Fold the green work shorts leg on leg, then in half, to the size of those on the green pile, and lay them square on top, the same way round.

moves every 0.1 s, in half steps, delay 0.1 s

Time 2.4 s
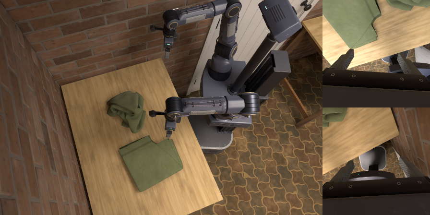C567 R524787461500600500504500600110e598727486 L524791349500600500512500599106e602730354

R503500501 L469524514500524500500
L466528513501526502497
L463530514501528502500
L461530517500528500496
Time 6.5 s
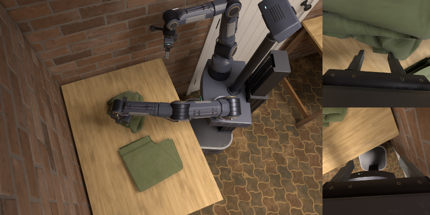C567 R524787461500600500504500600110e598727486 L461856373500600500593499464056e537779364

hold
hold
hold
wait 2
L504498501
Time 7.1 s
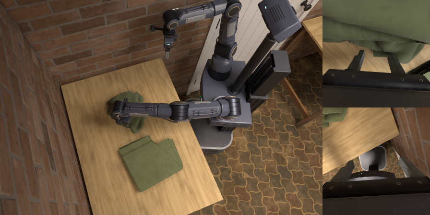C567 R524787461500600500504500600110e598727486 L461857373500600500593500464056e537779364

L504496501
hold
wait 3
L503502501
L503504501
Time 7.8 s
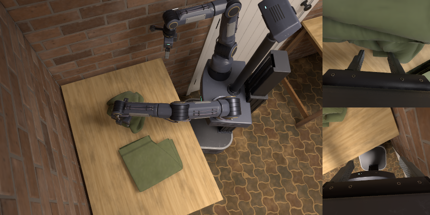C567 R524787461500600500504500600110e598727486 L462856373500600500593500464056e537779364

L502508499
L502508499
L503508501
L503508501
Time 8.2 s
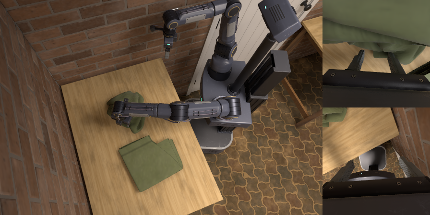C567 R524787461500600500504500600110e598727486 L462858373500600500593500464056e537780364

L503508501
L502508499
L502510499
L503498501
